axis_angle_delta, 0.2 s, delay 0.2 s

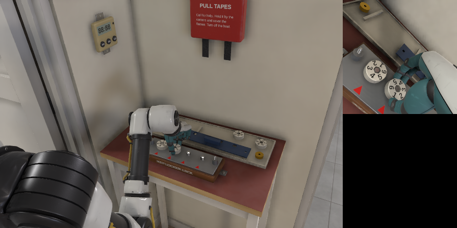R 511 -267 910, 2 0 -100, 99 -17 2, 32, tips 14 22 124, 24 70 125, 6 70 125, -10 43 56, -22 42 51. Base. Camera -214 -405 1525, 82 16 -54, 15 -99 -6

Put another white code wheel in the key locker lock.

position: 0.0 0.0 0.0; gripper: 3.7; thumb: 0.0 -0.3 0.0; index: 0.1 0.3 0.0; middle: 0.0 0.3 0.0; ring: 0.0 0.0 0.0; little: 0.0 0.0 0.0
base: 0.0 0.0 0.0
